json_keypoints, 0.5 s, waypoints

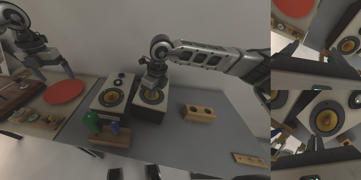R 385 -105 947, 0 -1 -100, 67 -74 1, 8. L 460 300 1014, 0 0 -100, 0 -100 0, 110. Base. Head -5 45. Camera 121 -7 1254, 70 -6 -71, -9 -100 0
{"right": {"points": [385.3, -104.4, 1066.6, 376.0, -95.0, 946.5, 394.6, -115.6, 946.6]}, "left": {"points": [460.4, 300.1, 1134.2, 460.5, 235.1, 1014.1, 460.4, 365.1, 1014.2]}, "base": [0.0, 0.0, 0.000], "head": [-0.088, 0.786]}

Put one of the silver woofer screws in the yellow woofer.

{"right": {"points": [386.7, -99.7, 1059.1, 380.2, -92.6, 939.0, 393.9, -107.8, 939.1]}, "left": {"points": [460.3, 299.5, 1134.4, 460.3, 234.5, 1014.4, 460.3, 364.5, 1014.4]}, "base": [-0.1, 0.0, 0.000], "head": [-0.089, 0.785]}
